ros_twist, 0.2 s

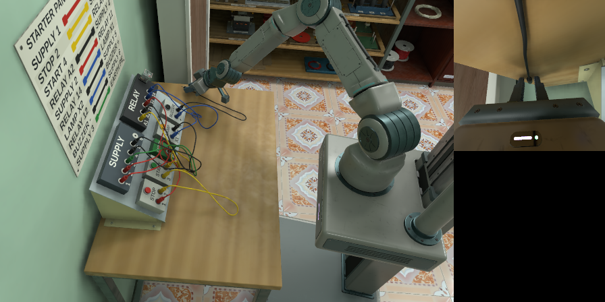R 667 -341 816, 70 -25 -67, 33 94 -1, 21. Base. Camera 366 653 1692, 9 -63 -77, -98 -20 6

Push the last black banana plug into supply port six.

twist: {linear: {x: -0.003, y: 0.003, z: 0.000}, angular: {x: 0.00, y: 0.00, z: 0.00}}
gripper: {position: 0.000}
cmd_vel: {linear: {x: 0.000, y: 0.000}, angular: {z: 0.00}}
